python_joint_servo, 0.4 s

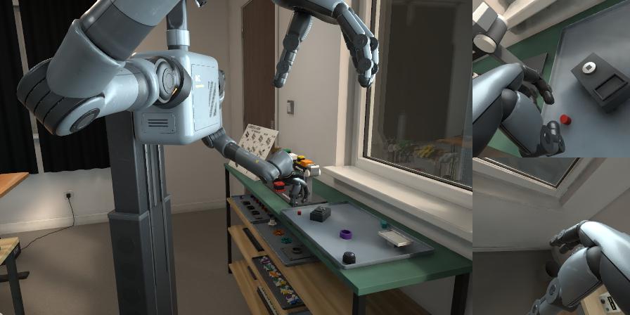R joints -1 81 41 103 -102 95 -165, 457 -441 523, 0 0 -100, 98 -18 0, 96, tips 17 -13 122, 29 106 123, 6 107 125, -18 107 121. L joints -18 42 -32 116 -12 -86 107, 372 345 47, 0 0 -100, -42 -91 0, 13, tips 18 -25 108, 26 -67 108, 6 -44 75, -13 -40 67. Torso joints 806. Base. Camera 465 -928 515, -25 94 -21, 97 26 -2
right.servo_j([-0.014, 1.420, 0.707, 1.794, -1.780, 1.655, -2.882])
right.gripper.move(0.096)
right.move_thumb(0.017, -0.013, 0.122)
right.move_index(0.029, 0.106, 0.123)
right.move_middle(0.006, 0.107, 0.125)
right.move_ring(-0.018, 0.107, 0.121)
left.servo_j([-0.310, 0.738, -0.557, 2.019, -0.212, -1.496, 1.868])
left.gripper.move(0.013)
left.move_thumb(0.018, -0.025, 0.108)
left.move_index(0.026, -0.067, 0.108)
left.move_middle(0.006, -0.044, 0.075)
left.move_ring(-0.013, -0.040, 0.067)
torso.move(0.806)
base.move(0.000, 0.000, 0.000)

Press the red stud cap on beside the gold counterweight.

left.servo_j([-0.314, 0.756, -0.578, 1.973, -0.226, -1.406, 1.853])
left.gripper.move(0.014)
left.move_thumb(0.018, -0.026, 0.107)
left.move_index(0.026, -0.067, 0.109)
left.move_ring(-0.013, -0.041, 0.066)
